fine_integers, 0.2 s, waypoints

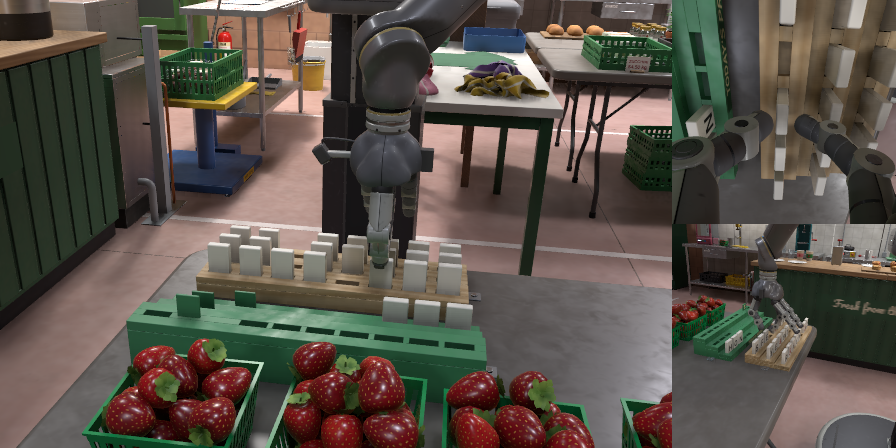R 540 110 97, 0 0 -100, -100 -3 0, 19, tips 0 -22 176, 30 125 157, 0 20 178, -30 125 157. Base. Camera 1423 217 500, -91 -18 -38, -20 98 2
54038,10967,9725,22573,-21843,-31,1865,0,-2206,17609,3034,12488,15684,0,1989,17834,-3034,12472,15668,0,0,0

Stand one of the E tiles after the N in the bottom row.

54042,10966,8283,22574,-21858,-24,1834,0,-2190,17598,3034,12425,15677,0,1945,17837,-3034,12424,15687,-18,0,0
